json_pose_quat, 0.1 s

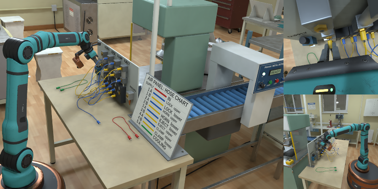R 788 173 203, 47 -15 -87, -30 -95 0, 12. Camera -532 -1411 984, 67 59 -44, 68 -73 5
{"arm": {"position": [0.788, 0.173, 0.203], "rotation": [0.040, 0.955, -0.148, 0.255], "gripper": 0.012}}

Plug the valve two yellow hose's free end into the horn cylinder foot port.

{"arm": {"position": [0.801, 0.170, 0.200], "rotation": [0.042, 0.950, -0.147, 0.272], "gripper": 0.000}}
